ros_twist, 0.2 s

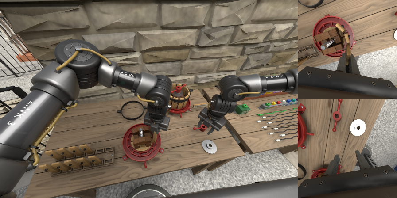R 401 -350 211, -1 1 -100, -83 -56 0, 50. L 402 -77 243, 0 0 -100, -45 -89 0, 11. Base. Camera 130 -10 776, 68 -8 -73, -12 -99 0

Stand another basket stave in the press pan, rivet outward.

right_twist: {linear: {x: 0.000, y: 0.000, z: 0.000}, angular: {x: 0.00, y: 0.00, z: 0.00}}
right_gripper: {position: 0.050}
left_twist: {linear: {x: 0.000, y: -0.001, z: -0.141}, angular: {x: 0.00, y: 0.00, z: 0.00}}
left_gripper: {position: 0.000}
cmd_vel: {linear: {x: 0.000, y: 0.000}, angular: {z: 0.00}}
